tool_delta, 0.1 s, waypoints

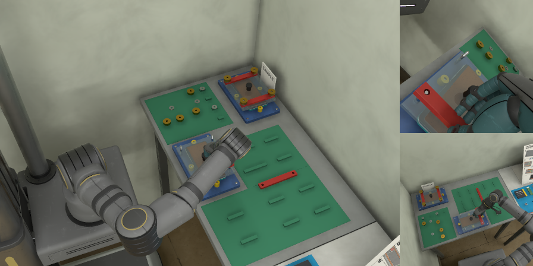R 36 1059 809, 4 100 -7, -41 8 91, 13, tips 13 24 105, 18 49 105, 3 50 105. Base. Camera 1923, 0 75 66, 100 0 0

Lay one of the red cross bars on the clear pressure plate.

R500501505500500500487t501517495i499490497m500494497
